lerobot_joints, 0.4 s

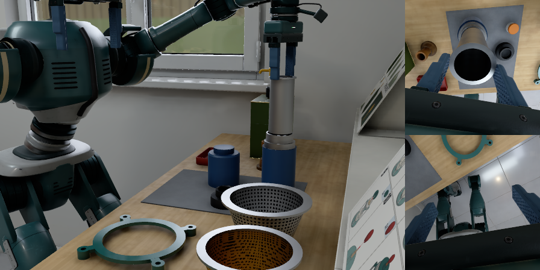R joints 146 39 -113 101 -47 98 -125, 377 -177 378, 0 0 -100, 0 -100 0, 110. L joints 125 32 -119 67 -60 94 -151, 550 248 297, 1 0 -100, 0 -100 0, 65. Torso joints 335. Base. Camera 1041 -704 399, -59 77 -23, 79 61 -1
{"right_j1.pos": 145.9, "right_j2.pos": 39.5, "right_j3.pos": -113.1, "right_j4.pos": 100.6, "right_j5.pos": -46.9, "right_j6.pos": 98.1, "right_j7.pos": -124.6, "right_grip.pos": 100, "left_j1.pos": 124.8, "left_j2.pos": 31.8, "left_j3.pos": -118.6, "left_j4.pos": 67.1, "left_j5.pos": -60.1, "left_j6.pos": 93.6, "left_j7.pos": -151.1, "left_grip.pos": 59, "t1.pos": 334.6, "forward.pos": 0.0, "left.pos": 0.0, "turn_left.pos": 0.0}

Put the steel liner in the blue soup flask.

{"right_j1.pos": 145.9, "right_j2.pos": 39.5, "right_j3.pos": -113.1, "right_j4.pos": 100.6, "right_j5.pos": -46.9, "right_j6.pos": 98.1, "right_j7.pos": -124.6, "right_grip.pos": 100, "left_j1.pos": 121.4, "left_j2.pos": 34.1, "left_j3.pos": -119.1, "left_j4.pos": 72.1, "left_j5.pos": -62.7, "left_j6.pos": 88.5, "left_j7.pos": -149.0, "left_grip.pos": 50, "t1.pos": 334.7, "forward.pos": -0.1, "left.pos": 0.1, "turn_left.pos": 0.0}
